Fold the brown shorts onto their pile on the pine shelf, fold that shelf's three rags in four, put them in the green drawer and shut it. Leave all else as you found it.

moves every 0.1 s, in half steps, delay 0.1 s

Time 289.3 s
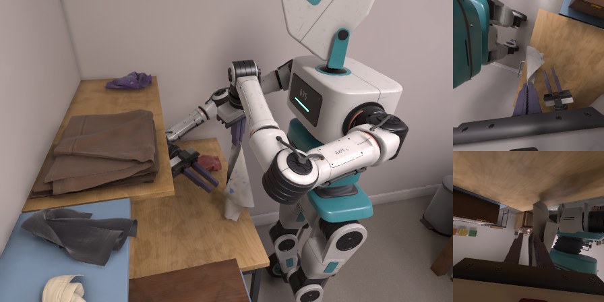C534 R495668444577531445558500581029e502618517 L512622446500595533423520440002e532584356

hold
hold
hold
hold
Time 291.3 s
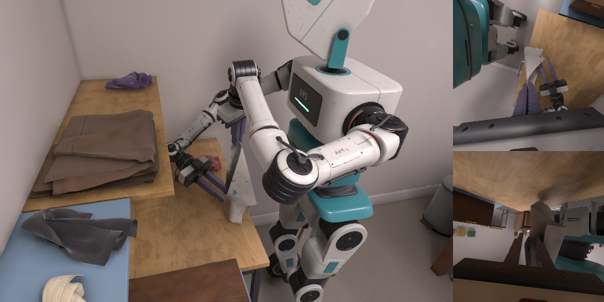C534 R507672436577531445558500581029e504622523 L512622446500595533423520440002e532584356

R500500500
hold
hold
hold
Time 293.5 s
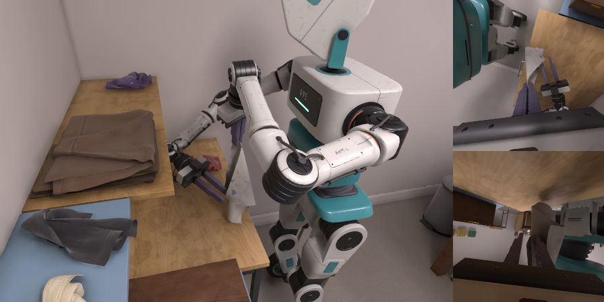C534 R505672435577531445558500581029e503622518 L512622446500595533423520440002e532584356

R496502486
R499502492
hold
R500500500
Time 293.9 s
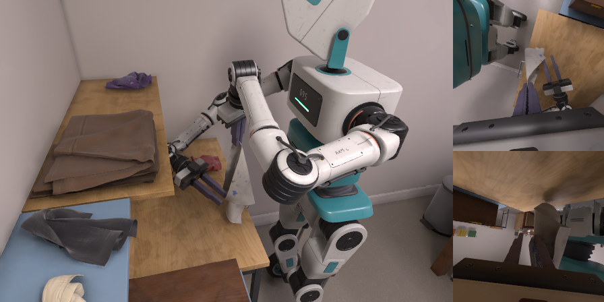C534 R504672433577531445558500581029e503622516 L512622446500595533423520440002e532584356

hold
hold
hold
hold
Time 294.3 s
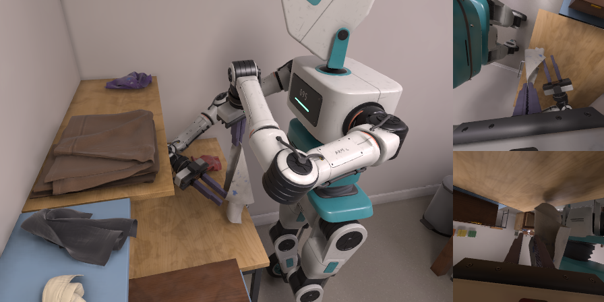C534 R504672433577531445558500581029e503622516 L512622446500595533423520440002e532584356

hold
hold
hold
hold
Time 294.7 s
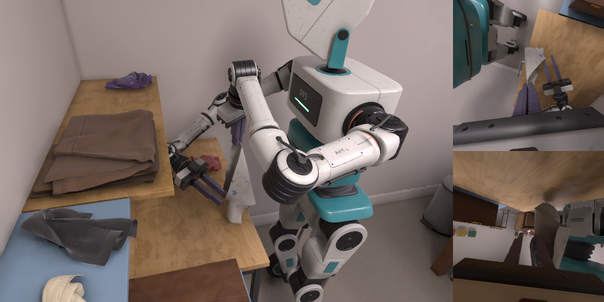C534 R504672433577531445558500581029e503622516 L512622446500595533423520440002e532584356

R497500495
R495500488
R496500483
R499502483
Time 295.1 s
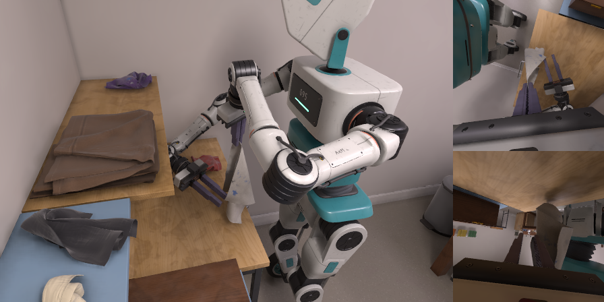C534 R503672430577531445558500581029e504622512 L512622446500595533423520440002e532584356

R502502486
R505502488
R504502493
hold
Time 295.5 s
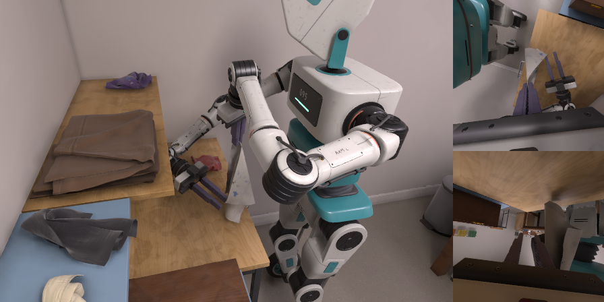C534 R504673428577531445558500581029e504622510 L512622446500595533423520440002e532584356

hold
R500500500
hold
hold
